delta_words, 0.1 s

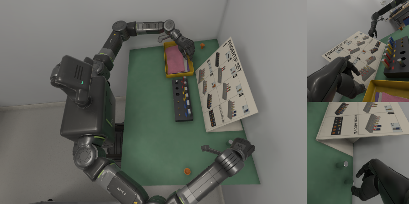R 287 758 95, 35 91 -22, 53 0 85, 15, tips 15 26 124, 15 68 126, 7 43 74, -10 41 66, -22 39 59. L 115 731 656, 32 87 -39, -55 50 67, 14, tips 15 -26 124, 15 -68 126, 6 -43 74, -10 -40 66, -21 -39 60. Base. Camera 846, -13 89 45, 99 14 0

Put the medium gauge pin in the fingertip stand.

R right 20 down 5 near 1 tipaway 0 open 1t500500500i500500500m500500500r500500500l500500499 L down 1 tipaway 0 open 1t500500500i500501500m500500500r500500499l500500500 B500500500
